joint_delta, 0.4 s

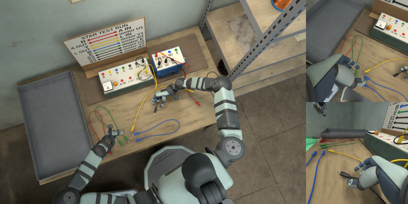R joints 85 35 34 77 -22 -31 -46, 472 -116 851, -44 54 -72, 78 63 0, 18, tips 13 18 104, 13 60 105, 5 36 62, -8 34 56. L joints 133 44 31 128 31 2 44, 428 149 1010, -7 -75 -65, -56 -51 65, 18, tips 12 -18 104, 13 -61 105, 6 -36 62, -8 -34 55. Torso joints 814. Base. Camera 206 81 2268, 20 -13 -97, -54 -84 0

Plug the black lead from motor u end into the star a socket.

R483498509480490486503500t500500500i500500500m500500500r500500500 Lt500500500i500500500m500500500r500500500 B500500500
